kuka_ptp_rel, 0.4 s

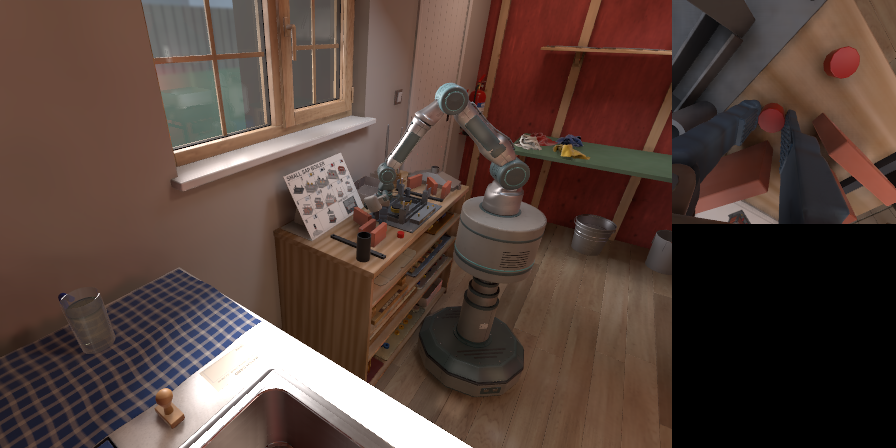R joints -84 39 110 0 30 6, 80 513 33, 0 0 -100, -98 20 0, 30. Torso joints 170. Base. Camera -1338 847 822, 87 -7 -48, -8 -100 1

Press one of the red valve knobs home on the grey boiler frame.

PTP_REL {A1 -0.03, A2 -2.94, A3 -0.06, A4 -0.02, A5 3.03, A6 0.05}
GRIP(0.0)
